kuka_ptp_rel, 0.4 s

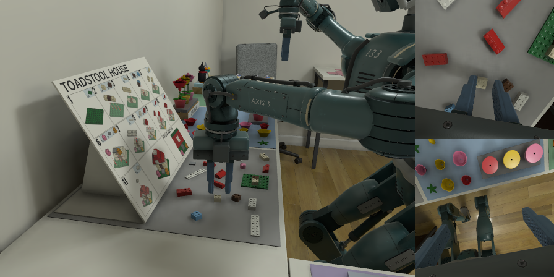R joints 133 53 -96 116 -54 104 -114, 329 -208 258, 0 0 -100, 0 -100 0, 110. L joints 89 65 -90 100 90 -89 -45, 458 346 30, 0 0 -100, -98 -18 0, 25. Torso joints 253. Base. Camera 367 942 363, 18 -92 -35, -98 -20 1

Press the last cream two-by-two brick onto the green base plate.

L: PTP_REL {A1 -1.56, A2 -0.15, A3 -0.43, A4 -1.01, A5 -0.93, A6 1.73, A7 -0.82}
